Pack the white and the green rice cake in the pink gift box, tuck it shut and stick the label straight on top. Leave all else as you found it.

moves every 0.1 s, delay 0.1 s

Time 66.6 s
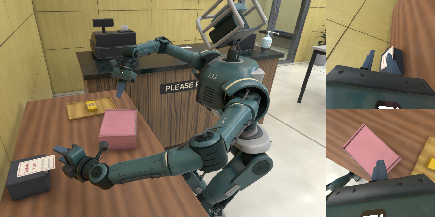C527 R446614496474585455413499550000e497573586 L414624401418510556516598506035e529592368

hold
L500500500500500500496
L500503501
L499506502
L499511504
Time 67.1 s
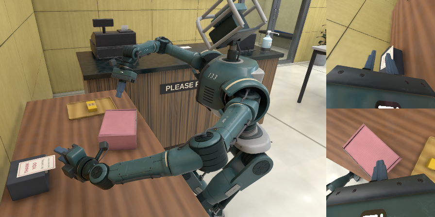C527 R446614496474585455413499550000e497573586 L414625401418510556516598506028e529593368

L498516506501500500500
L497519507
L495519507
L492514505
L490509503500500501500
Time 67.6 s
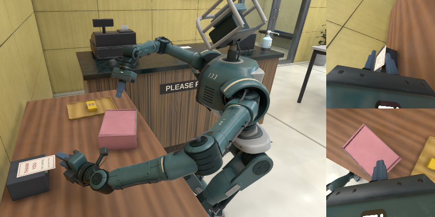C527 R446614496474585455413499550000e497573586 L412634404418509556516598507028e525599371

L488505501
L487503500
L488502500
L490501500
L493500500
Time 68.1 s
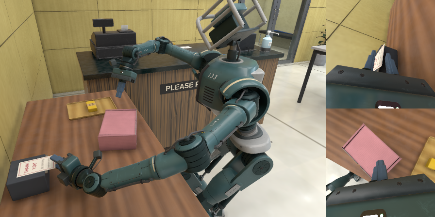C527 R446614496474585455413499550000e497573586 L406636405418509557515599507028e519601377

L495500500
hold
hold
hold
L500500500500500500495
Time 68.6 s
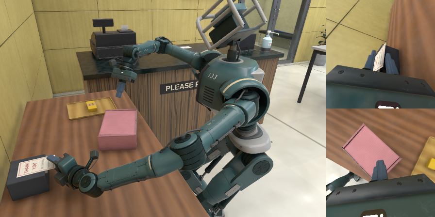C527 R446614496474585455413499550000e497573586 L404636405418509556515599507028e517601378

hold
L500500500500500500495
hold
L500500500500500500495
hold
